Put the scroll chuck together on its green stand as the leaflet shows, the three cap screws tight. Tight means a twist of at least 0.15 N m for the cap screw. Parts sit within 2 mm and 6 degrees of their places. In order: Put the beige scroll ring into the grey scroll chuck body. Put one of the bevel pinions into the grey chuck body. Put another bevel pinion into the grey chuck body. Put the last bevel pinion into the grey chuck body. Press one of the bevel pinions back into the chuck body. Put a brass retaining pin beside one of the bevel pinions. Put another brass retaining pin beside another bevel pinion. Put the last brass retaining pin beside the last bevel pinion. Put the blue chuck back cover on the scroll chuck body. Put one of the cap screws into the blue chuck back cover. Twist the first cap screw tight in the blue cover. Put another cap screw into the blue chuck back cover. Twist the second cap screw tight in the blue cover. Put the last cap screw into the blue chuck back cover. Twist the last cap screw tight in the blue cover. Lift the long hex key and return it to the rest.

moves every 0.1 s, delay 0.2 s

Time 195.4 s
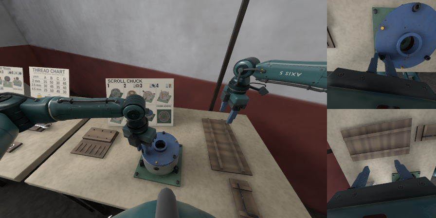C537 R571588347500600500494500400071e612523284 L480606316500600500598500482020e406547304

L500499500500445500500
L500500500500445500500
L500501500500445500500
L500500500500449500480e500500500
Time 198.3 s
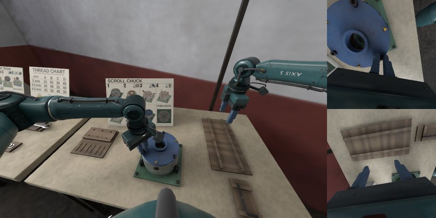C537 R571587347500600500494500400071e612523284 L480605316501600499414500449011e406546304

L498500504501557500500
L499500504501555500500
L499500504501542500500
L499500503501528499500e499497500
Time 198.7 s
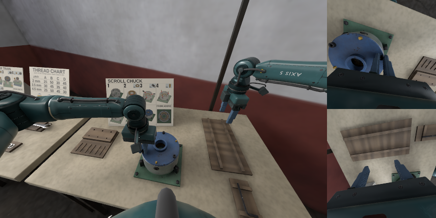C537 R571587347500600500494500400071e612523284 L480606316500600499405500532011e406546304

L499500503501521499500
L499500502501518500510
L499500502501511500508
hold
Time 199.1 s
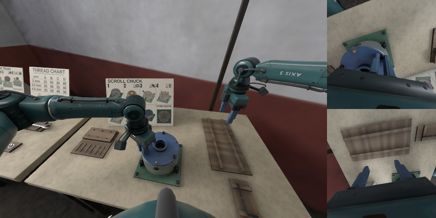C537 R571588347500600500494500400071e612523284 L480606316500600499425501567012e406545304

hold
hold
hold
L500492500
L500484500
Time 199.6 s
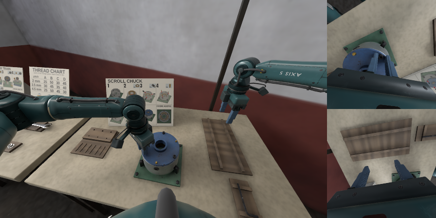C537 R571588347500600500494500400071e612523284 L480606316500600500432500573020e406545304

L500476500
L500472500
L500476500
L500484500
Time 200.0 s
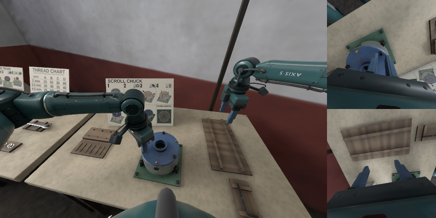C537 R571588347500600500494500400071e612523284 L480599316501600500432500573020e406542303

L500492500
hold
hold
hold
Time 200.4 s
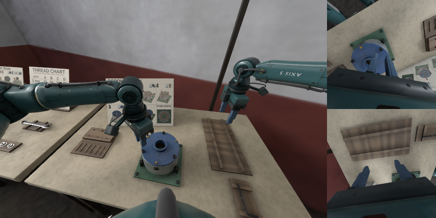C537 R571588347500600500494500400071e612523284 L480592316500600500432500573020e406539303

B499499500
B497494500
B494488500
L501500499 B490481499
B487475499
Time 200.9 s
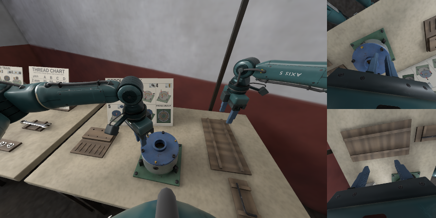C537 R571587347500600500494500400071e612523284 L480592316501600500432500573020e406539303

B485471500
B484469500
B483467499
B482466499
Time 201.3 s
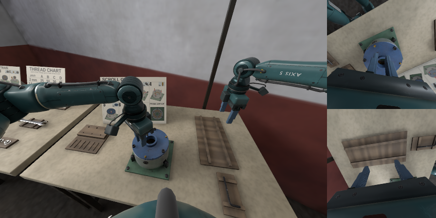C537 R571588347500600500494500400071e612523284 L480592316500600500432500573020e406539303

B482466500
B484469500
B486473500
B488477499
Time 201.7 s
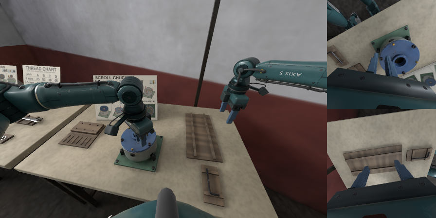C537 R571588347500600500494500400071e612523284 L479592316500600500432500573020e405539303

B491482499
B494489500
B497495500
hold
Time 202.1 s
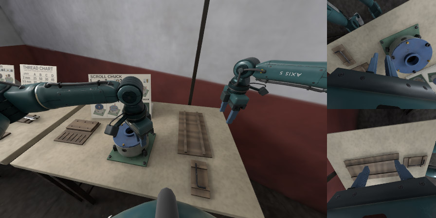C537 R571588347500600500494500400071e611523285 L479592316500600500432500573020e405539304

hold
hold
hold
R506500503 L504503499500491499500
R513499506 L509506498499480497500
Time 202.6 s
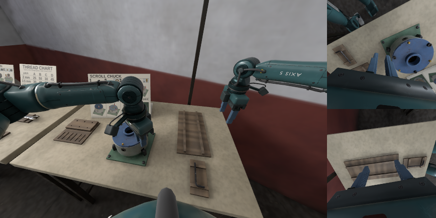C537 R571588347500600500494500400071e612523284 L480592316500600500432500573020e406539303

R520499509 L516509497498469496500
R523499511 L520512496497459495500
R520499510 L523514496495453494500e509509505
R513499507 L525515495494449494500e510509506
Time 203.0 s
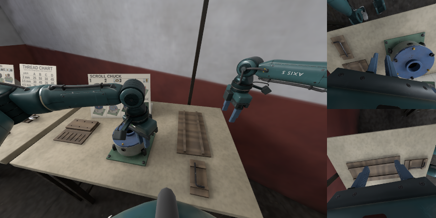C537 R576587350500600500494500400071e613524284 L484594315504600499414504552020e407541304

R506499503 L525515495492447494500e510510505
R502500501 L525515495491448494503e509511504
L525514495489448495500e510514504
L525514495488448495500e511514504
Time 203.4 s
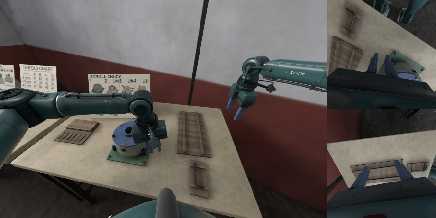C537 R582587353500600500494500400071e613525284 L495602313516599497406514469020e413546307

L525515495487449495500e510517503
L525515495485449495500e512516503
L525514495484449496500
L525514495482449496500
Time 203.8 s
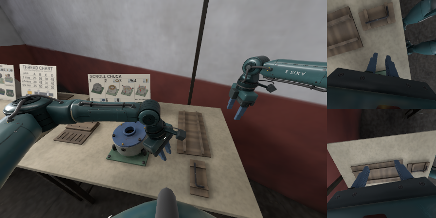C537 R582587353500600500494500400071e613525284 L505607311525597495448509415023e417551308

L526514495481451496500
L525515495480451496503
L525514495478452496500
L524513495477453497500e511521497
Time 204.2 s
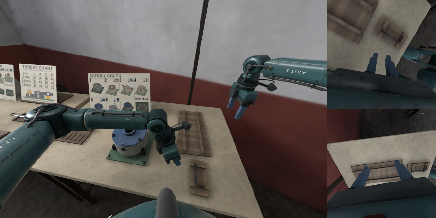C537 R582586353500600500494500400071e613524284 L518614309537593493530481407023e424562309

L522513495478457498500e511519496
L520512496480462498500e510520495
L515509497484471498500e507516496
L510505498489481499500
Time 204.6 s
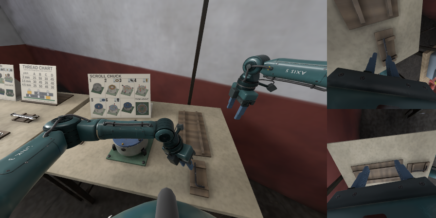C537 R582587353500600500494500400071e613525284 L527620307545589491575457450026e427569308

L505502499495491499500
hold
hold
L500500500500500500500
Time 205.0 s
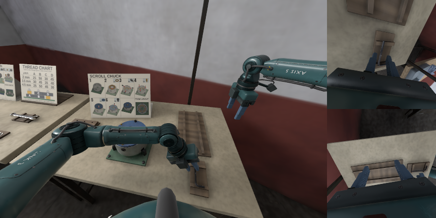C537 R582587353500600500494500400071e613525284 L532622306550586491585450483026e430574306

hold
L502504501500499500491
L505511502
L508515502500499500488
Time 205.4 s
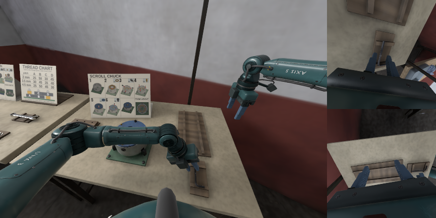C537 R582587353500600500494500400071e613525284 L532623306550586491585449484026e430575306

L508514500
L505510499
hold
hold
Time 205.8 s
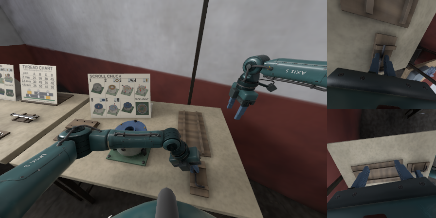C537 R582587353500600500494500400071e613525284 L535628307550586491585449485014e433577305

L500500500500500500486
hold
hold
hold
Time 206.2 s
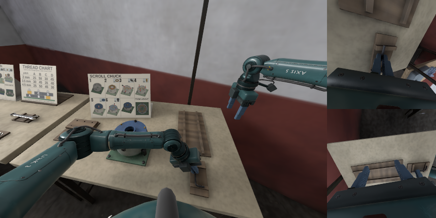C537 R582587353500600500494500400071e613525284 L535629306550586491585449485006e433578305

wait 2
L500491501
L499481502501500501500
L493478508504501505500
L484479516507503509500
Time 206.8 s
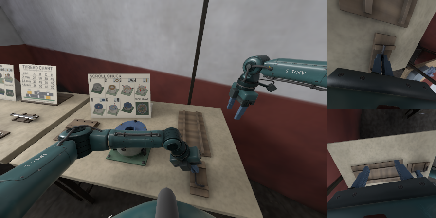C537 R582587353500600500494500400071e613525284 L535625307550587492585450485005e433576306

L474477527511505515500
L465474536515506520500e502456512
L460470541517507524500
L458467544517507526500
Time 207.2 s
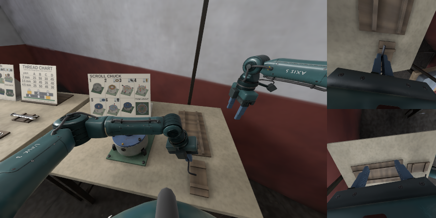C537 R582587353500600500494500400071e613525284 L526616316534594502591468474005e433567309

L457466544516507527500
L457465544516508528500
L456467545515508529500
L454469546515507530500e508465498
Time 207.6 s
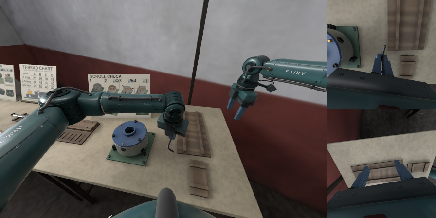C537 R582587353500600500494500400071e613525284 L508602334498597524591511461005e434548313

L453479548514507532500
L452490550514507534500
L456502546512506532500
L462509539510505528500
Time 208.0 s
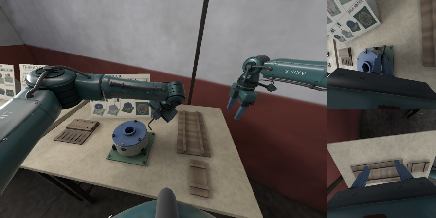C537 R582587353500600500494500400071e613525284 L488591355460579546570558459005e438533312

L472510529507503521500
L483507519505502514500
L492504509
L497502503501501502500
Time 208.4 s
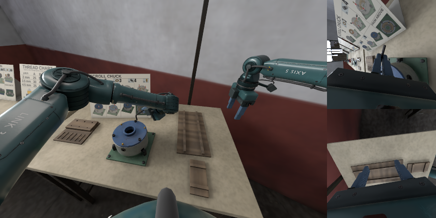C537 R582587353500600500494500400071e613525284 L473593370438554557541584466005e443534313

hold
hold
L502502496e503498500
L504504494499501499500
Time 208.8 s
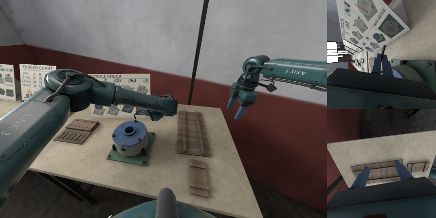C537 R582587353500600500494500400071e613525284 L472594371437550559538586467005e444536313

L503505496
L501506498
L500504500
hold
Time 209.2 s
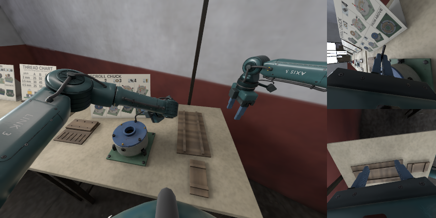C537 R582587353500600500494500400071e613525284 L473596370438552559538586465005e444536313

hold
hold
L501501498500502500500
L502502497500505500500
L503501497500509500500
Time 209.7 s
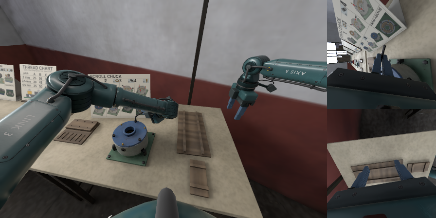C537 R582587353500600500494500400071e613525284 L473597370438552559538586465005e444536313

L503500496500511500500
L503500495500511500500
L503500494500511500500
L503500494500511500500
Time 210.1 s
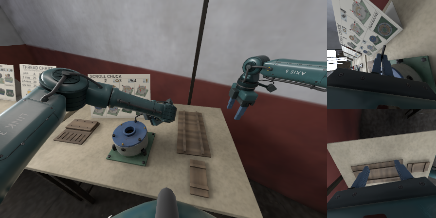C537 R582587353500600500494500400071e613525284 L474597368445551566534586461005e441535313

L503500494500511500500e488490497
L502500495500511500500
L502500496500509500500
L500500500500501500500
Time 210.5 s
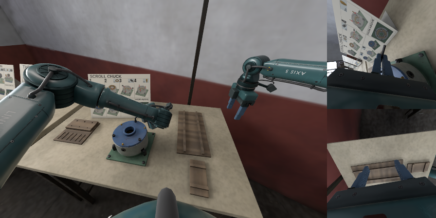C537 R582587353500600500494500400071e613525284 L476597366458551575527586456005e435531312

L498500504500493500500
L498500505500490500500
L498500505500491500500
L499500503500495500500
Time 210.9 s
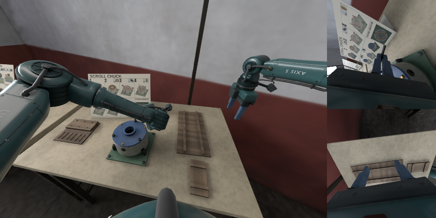C537 R582587353500600500494500400071e613525284 L475597366458551575527586456005e436532312

hold
hold
L501497500
L501494499
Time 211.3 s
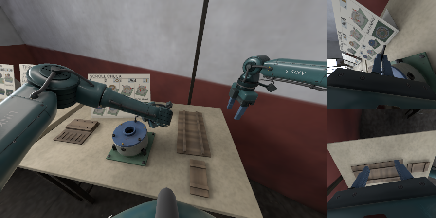C537 R582587353500600500494500400071e613525284 L475597367453551572529586458005e437532312

L500490499
L500489500
L500492500
hold
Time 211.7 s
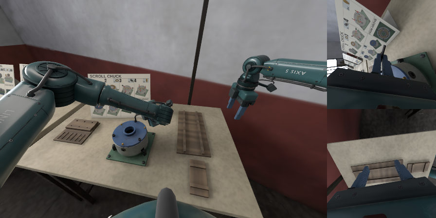C537 R582587353500600500494500400071e613525284 L475593367454551572529586458005e436530312

hold
hold
L496502506499492500500
L492504511499485499500
L492504512499484500500e516508502
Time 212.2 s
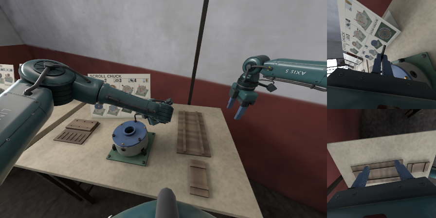C537 R582587353500600500494500400071e613525284 L475593367453551572529586458005e436530312

L493503509499487500500
L496501505500492500500
hold
hold
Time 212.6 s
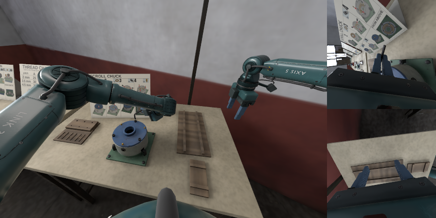C537 R582587353500600500494500400071e613525284 L472594371439553559538585464005e442534313

hold
L498505501500499500500
L498509501
L499510501
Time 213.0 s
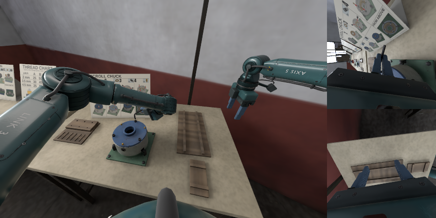C537 R582587353500600500494500400071e613525284 L471595372437553557540585465005e443535313

L500507500
L500504500
hold
hold
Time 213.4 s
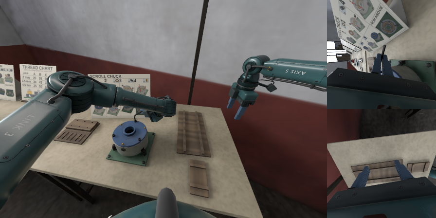C537 R582587353500600500494500400071e613525284 L471597372437552558539585465005e444537313

L500502500
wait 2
L501502499
hold
L502503499
hold
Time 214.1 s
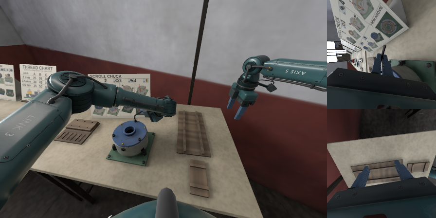C537 R582587353500600500494500400071e613525284 L471597372437552557539585465005e444537313

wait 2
L500502500
L500501500
hold
L501501499
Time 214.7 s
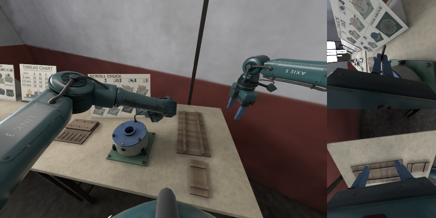C537 R582587353500600500494500400071e613525284 L471597372437552557539585465005e444537313

L502502498
L502503499
hold
hold
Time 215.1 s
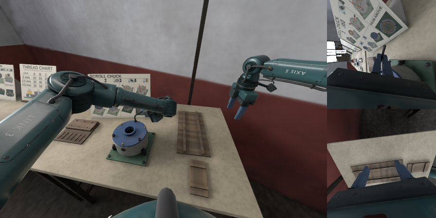C537 R582587353500600500494500400071e613525284 L471598372437552557539585465005e444537313

hold
L501501499500502500500
L502502499500505500500
L502502498500508500500
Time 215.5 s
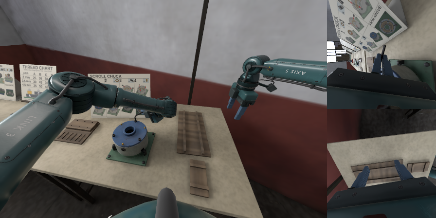C537 R582587353500600500494500400071e613525284 L472598371438552558539585465005e444537313

L503501497500510499500
L504501495500511499500
L505501494500512499500e489490498
L505502493500512500500
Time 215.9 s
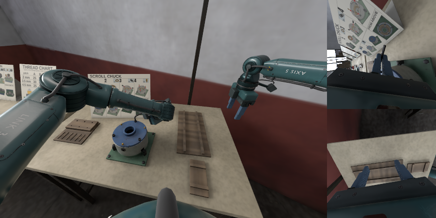C537 R582587353500600500494500400071e613525284 L473598371445552565534585461005e441536313

L505502493499512500500
L505502493498511500500
L504502493499509500500
L502502496499502500500
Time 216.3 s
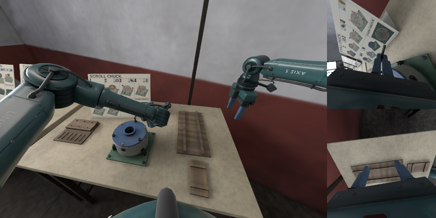C537 R582587353500600500494500400071e613525284 L474598369458552575527586456005e436532312

L500502500498495500500
L498502502498491500500
L497501503499491500500
R500500500 L498501502500494500500
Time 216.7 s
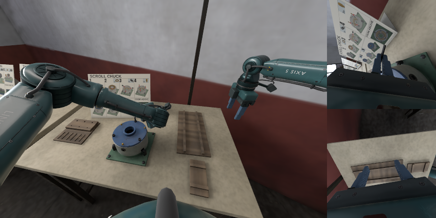C537 R582587353500600500494500400071e613525284 L474598369457552574527585456005e435532312

hold
hold
L500498500
L499494500
L499490500
